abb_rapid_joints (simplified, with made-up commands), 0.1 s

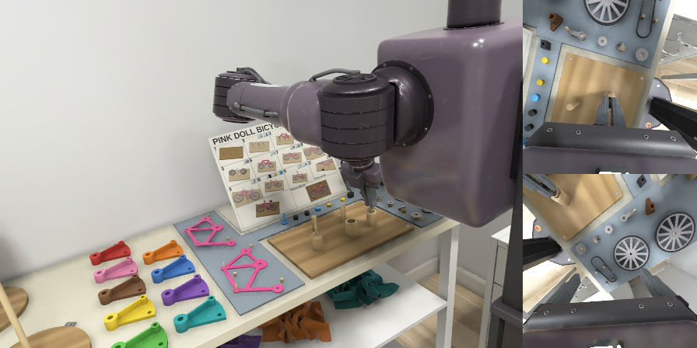R joints 112 73 -116 128 -82 2 87, 360 -294 944, -1 1 -100, 84 -55 -1, 110. L joints 92 8 -106 105 -60 -5 103, 364 -98 886, 3 -24 -97, -99 -13 0, 5. Torso joints 736. Base. Camera -305 587 1376, 81 -44 -37, -52 -84 -13
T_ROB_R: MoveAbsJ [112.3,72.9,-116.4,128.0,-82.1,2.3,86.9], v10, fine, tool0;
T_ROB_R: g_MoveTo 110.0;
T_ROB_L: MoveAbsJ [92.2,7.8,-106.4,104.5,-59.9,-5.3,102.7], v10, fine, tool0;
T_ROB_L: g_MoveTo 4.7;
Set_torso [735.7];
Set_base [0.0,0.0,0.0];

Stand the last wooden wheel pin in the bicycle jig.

T_ROB_L: MoveAbsJ [91.9,7.9,-106.6,104.5,-59.7,-5.5,102.4], v20, fine, tool0;
T_ROB_L: g_MoveTo 0.0;
